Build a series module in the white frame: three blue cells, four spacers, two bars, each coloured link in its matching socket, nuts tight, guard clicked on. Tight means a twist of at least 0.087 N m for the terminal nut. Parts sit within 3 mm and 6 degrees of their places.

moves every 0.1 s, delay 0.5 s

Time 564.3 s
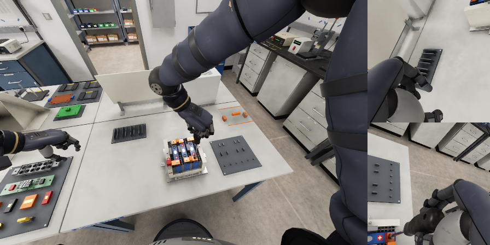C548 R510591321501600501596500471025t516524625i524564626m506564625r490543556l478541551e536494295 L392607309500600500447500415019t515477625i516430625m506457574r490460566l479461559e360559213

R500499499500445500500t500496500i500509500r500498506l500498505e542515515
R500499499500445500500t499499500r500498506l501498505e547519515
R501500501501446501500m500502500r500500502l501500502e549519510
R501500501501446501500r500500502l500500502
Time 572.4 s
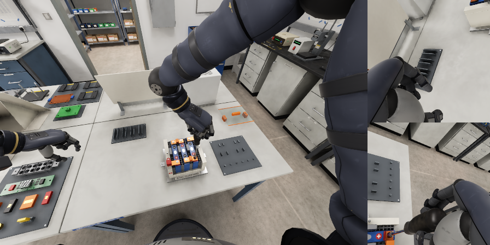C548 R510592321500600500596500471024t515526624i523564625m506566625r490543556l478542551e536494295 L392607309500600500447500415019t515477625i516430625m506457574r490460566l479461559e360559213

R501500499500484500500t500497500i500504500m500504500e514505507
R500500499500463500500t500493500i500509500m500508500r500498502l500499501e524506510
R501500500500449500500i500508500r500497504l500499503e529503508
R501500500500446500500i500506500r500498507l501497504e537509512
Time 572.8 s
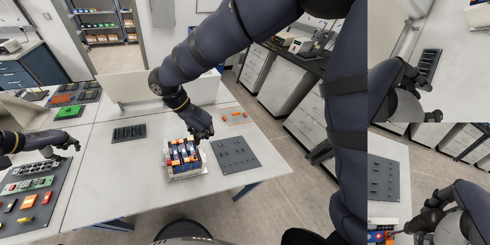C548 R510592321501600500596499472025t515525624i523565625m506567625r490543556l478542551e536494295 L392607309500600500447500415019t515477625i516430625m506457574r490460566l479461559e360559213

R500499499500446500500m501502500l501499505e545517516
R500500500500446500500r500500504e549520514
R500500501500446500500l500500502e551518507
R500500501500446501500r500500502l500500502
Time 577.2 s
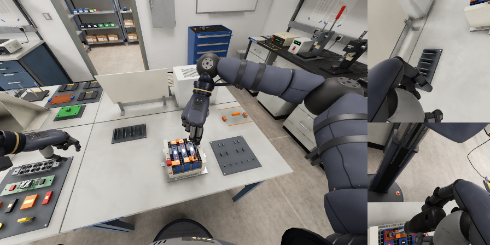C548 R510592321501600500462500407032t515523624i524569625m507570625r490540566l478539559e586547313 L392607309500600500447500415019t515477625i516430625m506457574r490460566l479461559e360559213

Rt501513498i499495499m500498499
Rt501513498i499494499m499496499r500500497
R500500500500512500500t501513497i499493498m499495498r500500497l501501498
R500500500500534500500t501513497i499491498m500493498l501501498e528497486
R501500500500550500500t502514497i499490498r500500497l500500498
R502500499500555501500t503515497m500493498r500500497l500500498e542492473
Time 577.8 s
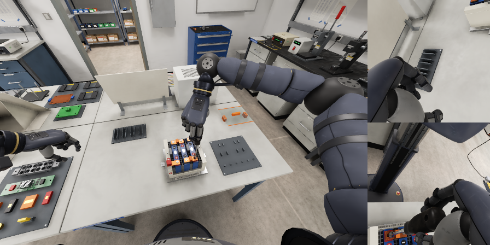C548 R510592321501600500462500407028t515524624i524567625m507567625r490540565l479539559e586547313 L392607309500600500447500415019t515477625i516430625m506457574r490460566l479461559e360559213

R502500499500553501500t503518495i498489497m500493497l500500498
R501500499500549501500t503519495m500493497r500501497l500501498e528483475
R499500500501545501500l500501498
R499500500501541501500t504519495e512477483
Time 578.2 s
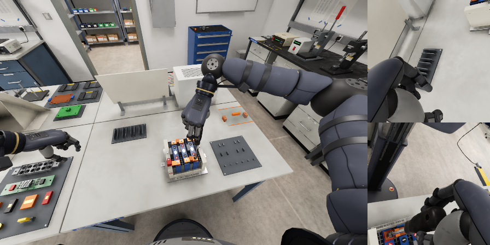C548 R510592321501600500442501419027t514525624i524567625m506567625r490540561l479540555e591546310 L392607309500600500447500415019t515477625i516430625m506457574r490460566l479461559e360559213

R499500499500538501500r499501499l500501499
R500500499500537500500
R501500500500537500500e497494501
R500500500500537500500r500502499
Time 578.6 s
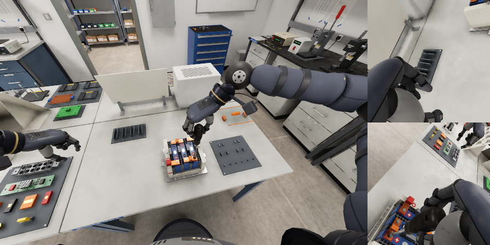C548 R510592321501600499401501485026t514525624i524566626m506566625r490540558l479540553e606541299 L392607309500600500447500415019t515477625i516430625m506457574r490460566l479461559e359559213

R500500501500538500500
R499500501500542500500
R499500500500547500500
R499500500500551500500
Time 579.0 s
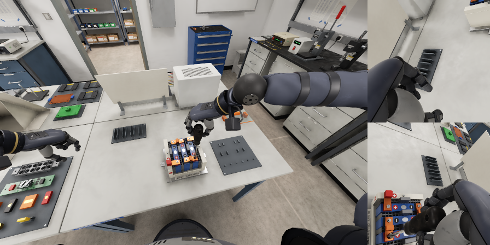C548 R510592321500600500409500543026t514525624i524566626m506566625r490542556l478541551e609532294 L392607309500600500447500415019t515477625i516430625m506457574r490460566l479461559e360559213

R499500500500554499500e445486528
R500500500500555499500e441486523
R500500500499555499500e441476513
R500500500499556499500e442465502
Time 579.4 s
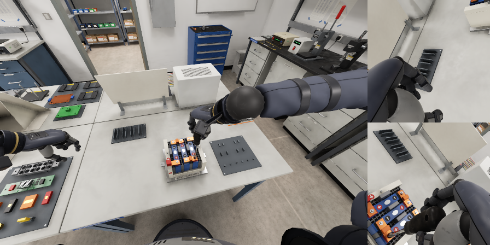C548 R510592321500600499448500586026t514525624i524567626m506566625r490543556l478542551e603530299 L392607309500600500447500415019t515477625i516430625m506457574r490460566l479461559e360559213

R501500499499556498500e445463495
R501500499499556499500e457479496
R500500499499556499500e465486496
R500500499498550499500e457464478
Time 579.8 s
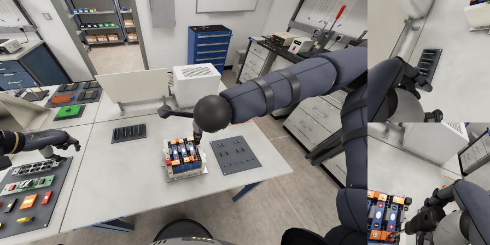C548 R510591321498600500525500597026t514525624i524567626m506566625r490543556l478542551e582524310 L392607309500600500447500415019t515477625i516430625m506457574r490460566l479461559e360559213

R500500500499542500500t505519495i498489497e448450463
R500499500500538500500e450462463
R499499500500526500500e467481477
R499499501500510501500
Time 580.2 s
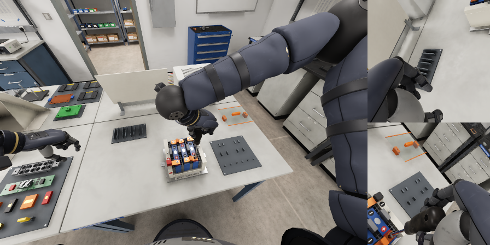C548 R510592321499600501589500546026t514525624i524567626m506566625r490543556l478542551e561512310 L392607309500600500447500415019t515477625i516430625m506457574r490460566l479461559e360559213

hold
hold
R501500500500500500500
hold
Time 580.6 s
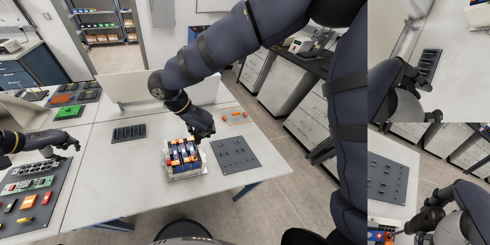C548 R510592321500600500598500480026t515525624i524567626m506566625r490543556l478542551e540496297 L392607309500600500447500415019t515477625i516430625m506457574r490460566l479461559e360559213

Rt501513497i499492498m500496499
R500500500500499500500t500503500i500498500m500499500
R501500500500497500500t500499500i500501500m500501500
R501500500500497500500t500498500i500502500m500502500e503501502
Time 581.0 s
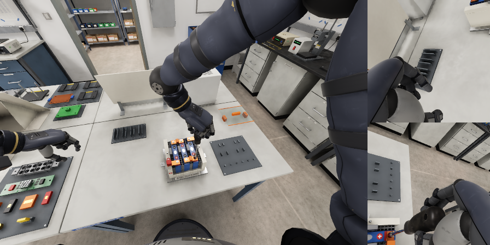C548 R510591321499600500596501471026t516525624i524567626m506566624r490543556l478542551e537494295 L392607309500600500447500415019t515477625i516430625m506457574r490460566l479461559e360559212

R501500499499491500500t500497500i500504500m500504500e508503505
R501500499499471500500t500495500i499507500m500506500r500499501l500500501e521507510
R500500500500453500500t500494499i499508499m500507500r500498504l500499504e529507511
R500500500501446500500t499496499i500505499r500499503l500499503e534508511
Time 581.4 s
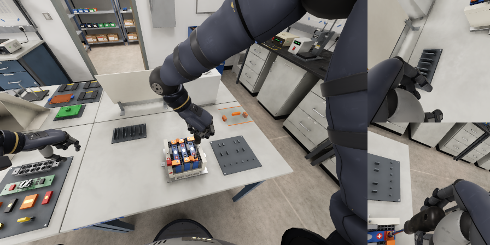C548 R510592321500600501596500471027t516524625i524567626m506566625r490543556l478542551e538494295 L392607309500600500447500415019t515477625i516430625m506457574r490460566l479461559e360559213

R501500500501446500500t499498500i500502500r500498506l501498505e541513513
R501500500501446500500t499500500r500500504l500500503e545514510
R500500501501446501500m500501500r500500504l500500503
R500500500500446501500r500500502l500500502
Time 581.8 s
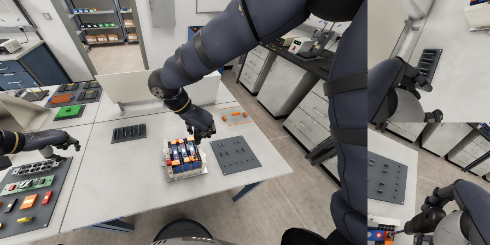C548 R510591321500600499600500493036t516521625i524572626m506571625r490543556l478542551e542496297 L392607309500600500447500415019t515477625i516430625m506457574r490460566l479461559e360559213

R500499500500446500500r500500502e551505490
R500499500501446500500
R501500500501447500500r500500501l501500501e558516484
R502501500500449501500r500499501
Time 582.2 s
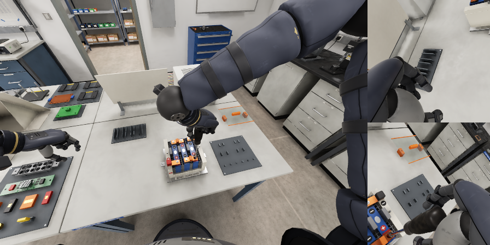C548 R510591321500600500573500569045t515517624i524577626m506576625r490541562l478540556e559501302 L392607309500600500447500415019t515477625i516430625m506457574r490460566l479461559e360559213

R501500501500452501500l501499501e543515481
R500500501500460500500
R500500501500468500500
R499500501499471501500
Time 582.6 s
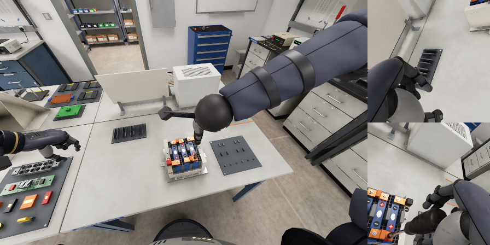C548 R510591321500600500498500600044t515517624i524577626m506576625r490541565l478540558e582504299 L392607309500600500447500415019t515477625i516430625m506457574r490460566l479461559e360559213

R499499501500471501500e513515499
R501500502500471500500e516531506
R502500502500470500500e517543510
R501500501500469501500e512546512
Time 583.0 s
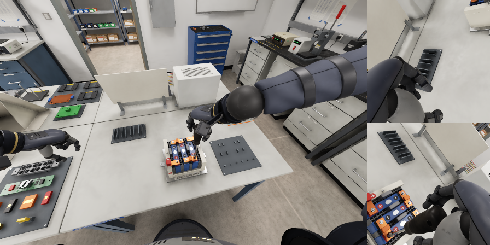C548 R510591321501600500433500574044t515517624i524577626m506576625r490540566l479539560e599510291 L392607309500600500447500415019t515477625i516430625m506457574r490460566l479461559e359559213

R500500500500465500500e504548516
R500501500501457500500e493545520
R500501500500451500500
R499500500500448500500
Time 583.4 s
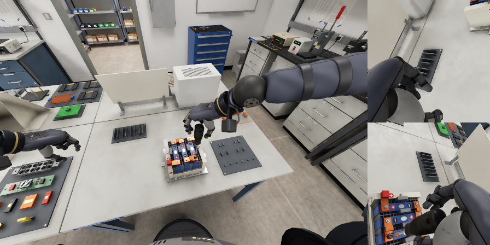C548 R510591321500600500408500539044t515517624i524577626m506576625r490540566l479539560e605518291 L392607309500600500447500415019t515477625i516430625m506457574r490460566l479461559e360559213

R499500501500446500500
R499501500501445500500e457506527
R499500500501453500500
R499500500500475499500
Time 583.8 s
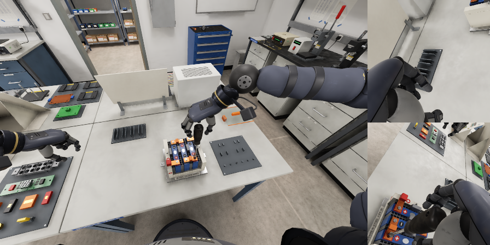C548 R510591321500600500401500485044t515517624i524577626m506576625r490540566l479539560e606538298 L392607309500600500447500415019t515477625i516430625m506457574r490460566l479461559e360559213

hold
R502500500501499499500
hold
hold
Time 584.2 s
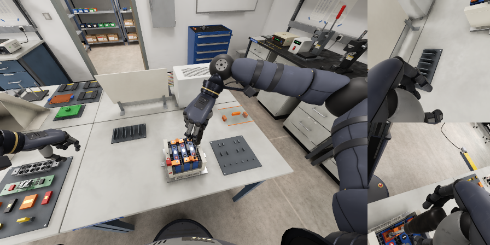C548 R510592321499600500443499418044t515517624i524577626m506576625r490540566l479539560e592545309 L392607309500600500447500415019t515477625i516430625m506457574r490460566l479461559e360559213

R499500500
hold
R499500499
hold
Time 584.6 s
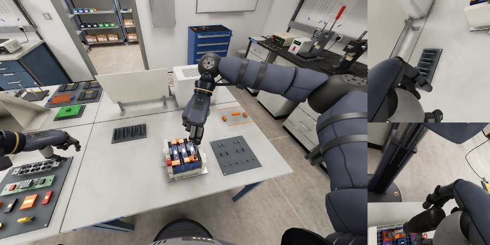C548 R510592321499600500462499407044t515517624i524577626m506576625r490540566l479539560e586545312 L392607309500600500447500415019t515477625i516430625m506457574r490460566l479461559e360559213

hold
hold
hold
Rt500502500i500496499m500498500
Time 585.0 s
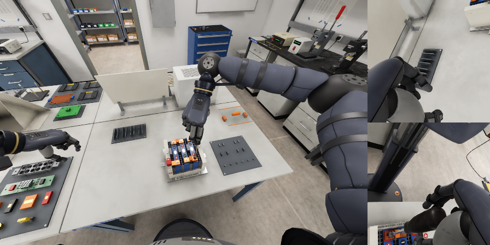C548 R510592321500600500463500407044t515517624i524577626m506576625r490540566l479539560e586545312 L392607309500600500447500415019t515477625i516430625m506457574r490460566l479461559e360559213

Rt500505500i500494499m500496500
Ri500495500m500496500
Rt500504500i500496500m500496500
Rt500503500i500496500m500496500
Rt500503500i500496500m500496500
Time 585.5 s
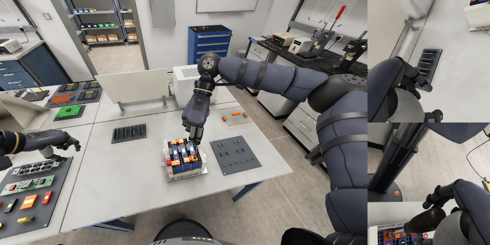C548 R510592321500600500462500407044t515517624i524577626m506576625r490540566l479539560e586545312 L392607309500600500447500415019t515477625i516430625m506457574r490460566l479461559e360559213

Rt500503500i500496500m500496500
Rt500504500i500496500m500496500
Rt500501500i500496500m500496500
Rt500502500i500499500m500499500
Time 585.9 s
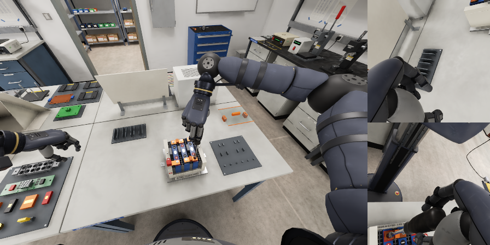C548 R510592321500600500462500407034t515522624i524570625m506571625r490540566l479539560e586545312 L392607309500600500447500415019t515477625i516430625m506457574r490460566l479461559e360559213

Rt501510498i499497499m500497499r500500498l500501498
Rt501517496i499494498m500494498r500500497l500500497
R500500500500501500500t502519495i499492498m499492497r500500497
R500500500500519500500t501518495i499490498m499490497r500500497l501500497e516497492
R500500500500541500500i499490497r500500497
R502499499500553500500r500500497l501501498e542494475
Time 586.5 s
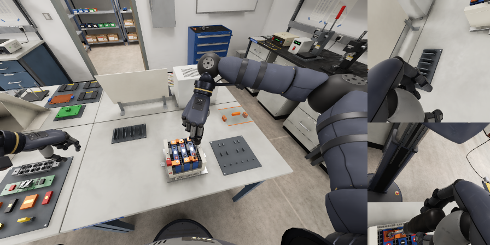C548 R510592321500600500462500407027t515524625i524565625m506567625r490540566l479539560e586545312 L392607309500600500447500415019t515477625i516430625m506457574r490460566l479461559e360559213

R503500499500555500500t502518495r500500497l500500498
R501500499500552501500e533485473
R499499500500548501500r500501497l500500498
R499499500500544500500e516475480
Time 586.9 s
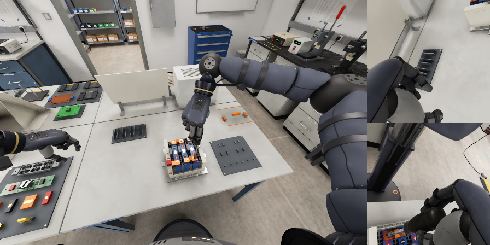C548 R510592321500600500452500412024t515527624i524565625m506566625r490540562l479539556e589544311 L392607309500600500447500415019t515477625i516430625m506457574r490460566l479461559e360559213

R499499500500539500500
R500499499501536501500r499501499l500501499
R500500499501535501500e499478493
R500499499500535500500e492476498
